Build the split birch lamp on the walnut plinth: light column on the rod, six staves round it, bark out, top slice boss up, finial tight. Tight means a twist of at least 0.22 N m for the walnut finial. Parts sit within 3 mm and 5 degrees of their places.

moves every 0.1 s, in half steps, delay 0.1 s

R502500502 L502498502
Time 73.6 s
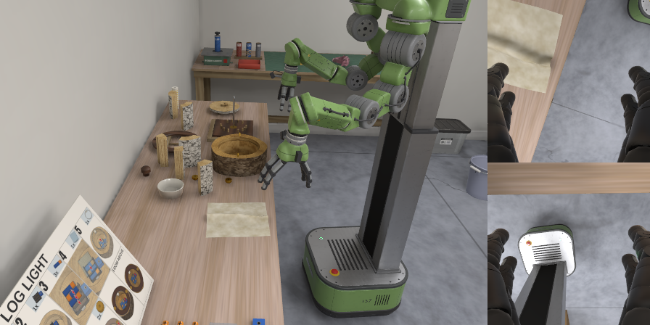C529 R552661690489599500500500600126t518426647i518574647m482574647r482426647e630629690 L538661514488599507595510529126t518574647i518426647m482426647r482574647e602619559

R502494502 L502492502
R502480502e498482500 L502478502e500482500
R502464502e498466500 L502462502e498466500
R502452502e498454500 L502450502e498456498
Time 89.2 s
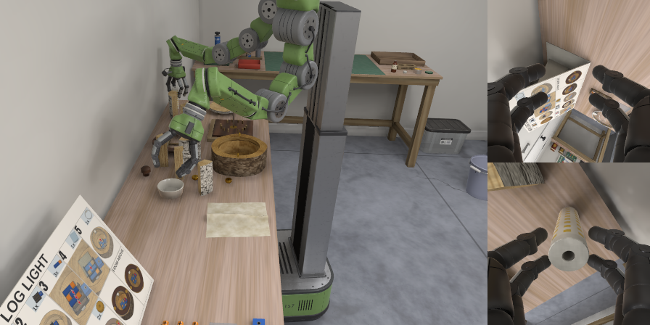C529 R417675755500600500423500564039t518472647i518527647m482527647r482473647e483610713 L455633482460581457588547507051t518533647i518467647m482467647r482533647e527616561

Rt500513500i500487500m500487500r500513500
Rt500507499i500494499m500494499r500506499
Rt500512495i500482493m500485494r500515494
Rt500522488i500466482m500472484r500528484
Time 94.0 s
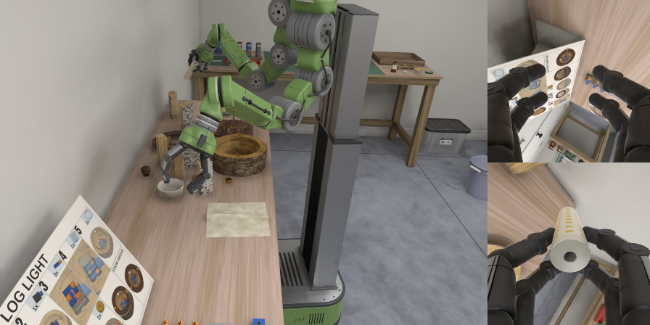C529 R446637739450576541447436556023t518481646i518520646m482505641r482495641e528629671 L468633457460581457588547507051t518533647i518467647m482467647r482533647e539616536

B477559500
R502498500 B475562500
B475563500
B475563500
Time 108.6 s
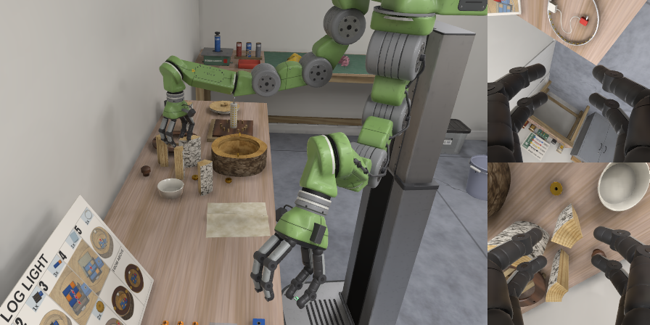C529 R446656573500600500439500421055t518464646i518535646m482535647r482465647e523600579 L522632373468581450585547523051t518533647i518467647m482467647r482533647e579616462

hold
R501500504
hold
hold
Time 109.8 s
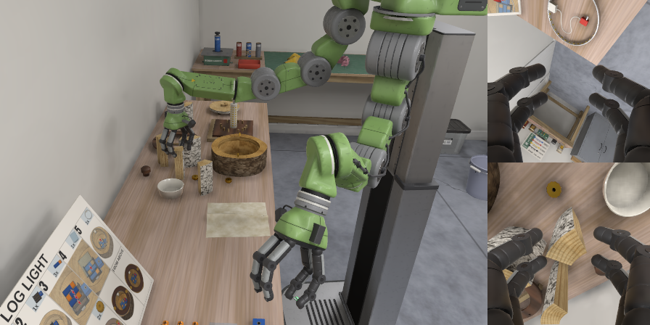C529 R446667573500600500439500420055t518464646i518535646m482535647r482465647e523604579 L522632373468581450585547523051t518533647i518467647m482467647r482533647e579616462

hold
hold
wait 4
R502496502
hold
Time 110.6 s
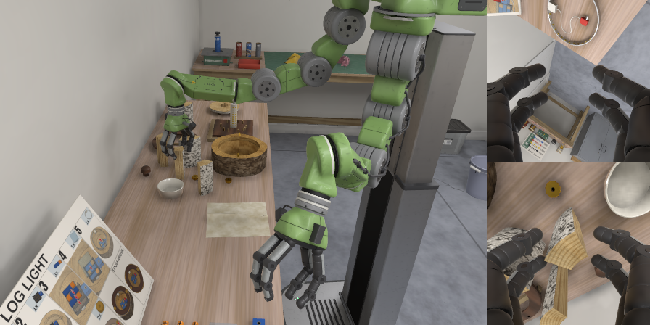C529 R446668573500600500439500420055t518464646i518535646m482535647r482465647e523605579 L522632373468581450585547523051t518533647i518467647m482467647r482533647e579616462

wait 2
Rt500505500i500495500m500494500r500506500
Rt500511500i500489500m500489500r500511500
Rt500512500i500488500m500488500r500512500
Rt500512500i500489500m500488500r500512500
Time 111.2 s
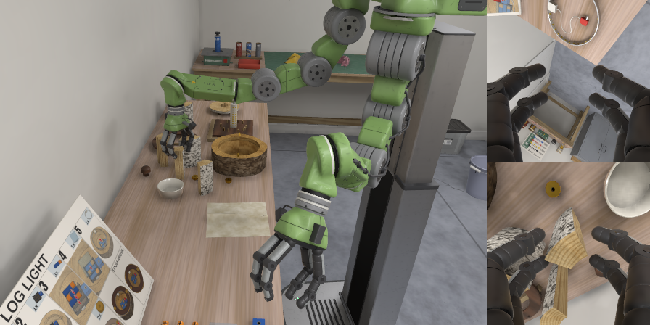C529 R446668573500600500439500420041t518472646i518529646m482528647r482472647e523605579 L522632373468581450585547523051t518533647i518467647m482467647r482533647e579616462

Rt500512500i500489500m500488500r500512500
Rt500511500i500489500m500489500r500511500
Rt500507498i500489497m500489496r500511496
Rt500515492i500476489m500476488r500524488
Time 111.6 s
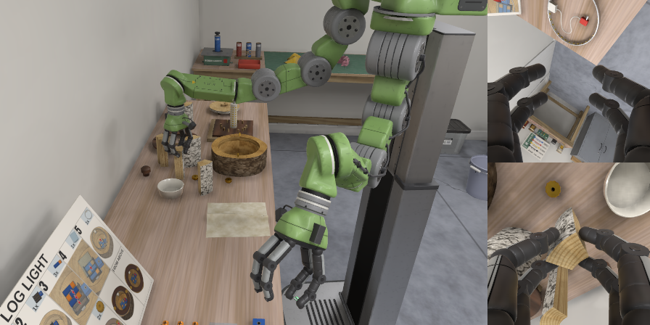C529 R446667573500600500439500420016t518485647i518517647m482515647r482485647e523605579 L522632373468581450585547523051t518533647i518467647m482467647r482533647e579616462

Rt500519490i500471485m500474486r500528485
Rr500524488
R502492502t499518491i500472485m500478489r500524488
R502484502
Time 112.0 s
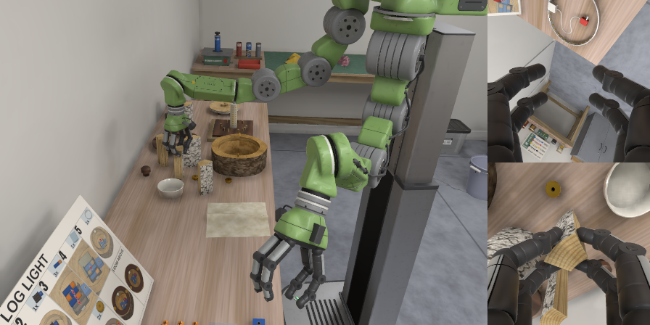C529 R446668573500600500439500420012t519487645i518515645m482510644r482489645e523605579 L522632373468581450585547523051t518533647i518467647m482467647r482533647e579616462

R502466502m500479489r500524487
R504446501
R505420503t499520490i500470484m500477488r500526486
R505400507500500502500t499523488i500467481m500474485r500530483
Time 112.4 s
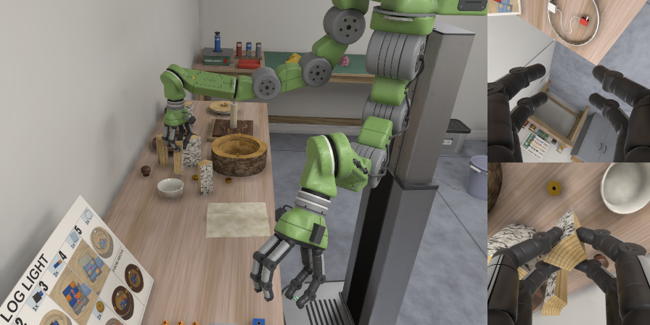C529 R446659573499600500439499420012t519487645i518515645m482509644r482489645e523601580 L522632373468581450585547523051t518533647i518467647m482467647r482533647e579616462

R505386520499504508500t499525485i500463477m500470481r500533479
R509386537498506516500t498526484i500461475m500469480r500535477
R514394559499510524500r500534478
R519414580500514532500
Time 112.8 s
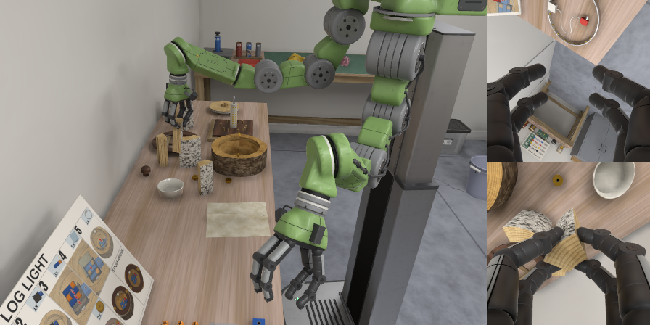C529 R447635578489599499437493422011t520488645i518515645m482509644r482489644e528597583 L522632373468581450585547523051t518533647i518467647m482467647r482533647e579616462

R525438597501518538500
R533462607504520542500
R537482610506520542500
R541494609509520539500
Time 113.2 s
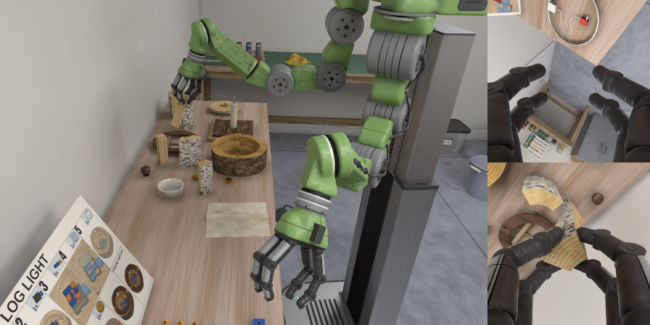C529 R451623599461592504432474431011t520488645i518515645m482509644r482489644e543609590 L522632373468581450585547523051t518533647i518467647m482467647r482533647e579616462

R547500605511522535500
R550500600510522529500
R553500596509522521500
R557500593505522509500
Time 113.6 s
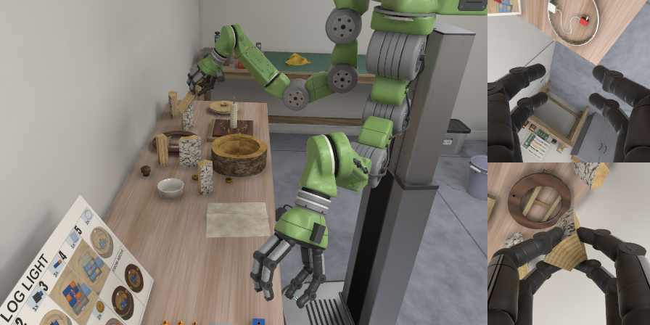C529 R461623622442579517430462440011t520488645i518515645m482509644r482489644e558620593 L522632373468581450585547523051t518533647i518467647m482467647r482533647e579616462

R559500593502522500500
R561500589499522490500t498525485i501461474m501469481r501534478
R564500584493522481500
R568498582488522471500
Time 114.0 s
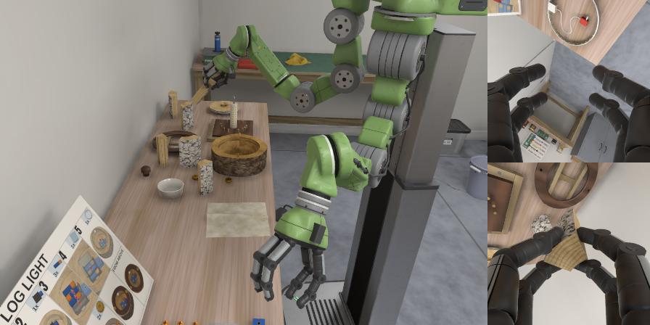C529 R473623641447580526421464451011t520488645i518514645m482509644r482489644e561619597 L522632373468581450585547523051t518533647i518467647m482467647r482533647e579616462

R569496577483522466500i501461474m501470481r501534478
R571494575479522465500
R572500569475520463500
R573506563473520463500i501461474m501470481r501534478
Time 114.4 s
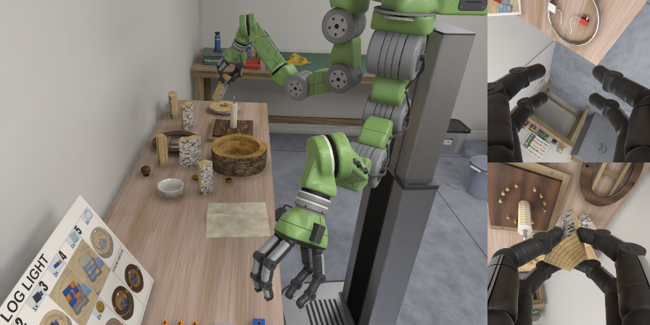C529 R489623658472594521407479469011t520488645i518514645m482509644r482489644e556607607 L522632373468581450585547523051t518533647i518467647m482467647r482533647e579616462

R568522553473518467500i501461474m501470481r501534478
R556542543476514473500i501461474m501470481r501534478
R543566531481510478500i501461474m502470481r501534478
R529586518488508486500i501461474m502470481r502534478
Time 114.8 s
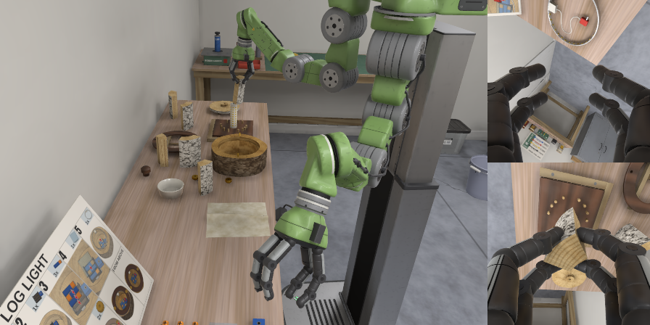C529 R501629667493600506402494482011t520488645i518514645m482509644r482489644e555599614 L522632373468581450585547523051t518533647i518467647m482467647r482533647e579616462

R517590510495504493500i501461474m502470481r502534478
R508580503i502461474m502470481r502534478
R504558499i502461474m502470481r502534478
R502538498i502461474m502470481r502534478
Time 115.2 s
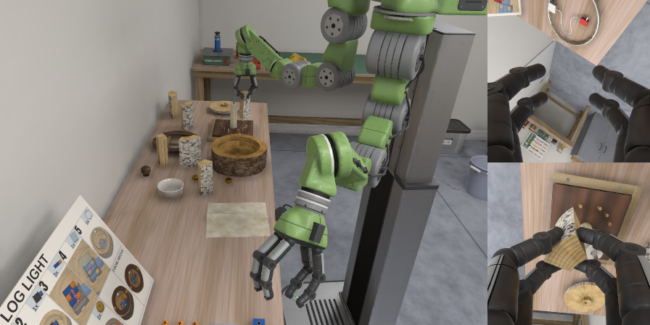C529 R506649670500600500401500485011t520488645i518514645m482509644r482489644e556609616 L522632373468581450585547522051t518533647i518467647m482467647r482533647e579616462

R502520498i502461474m502470481r502534478
Ri502461474m502470482r502534478
Ri502461474m502470482r502534478
Ri502461474m502470482r502534478
